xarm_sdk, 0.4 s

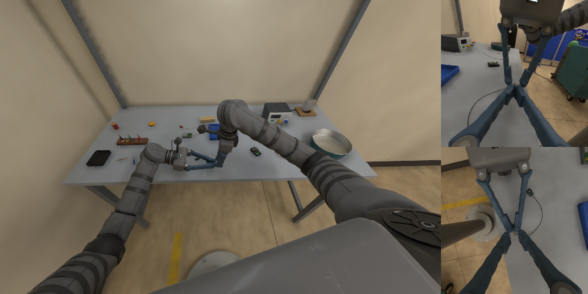R 466 -121 65, 5 17 -98, 96 -27 0, 18. L 475 -93 47, -27 -93 -24, -96 28 0, 0. Camera 96 -22 576, 65 -18 -74, -27 -96 0
right.set_servo_cartesian([465.6, -120.9, 64.7, 179.9, -10.1, 74.1])
right.set_gripper_position(123)
left.set_servo_cartesian([474.5, -93.2, 47.4, -179.6, -76.1, -106.8])
left.set_gripper_position(0)

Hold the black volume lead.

right.set_servo_cartesian([465.9, -121.0, 64.7, 179.9, -10.1, 74.1])
left.set_servo_cartesian([474.6, -92.9, 47.3, -179.6, -76.1, -106.7])
left.set_gripper_position(1)
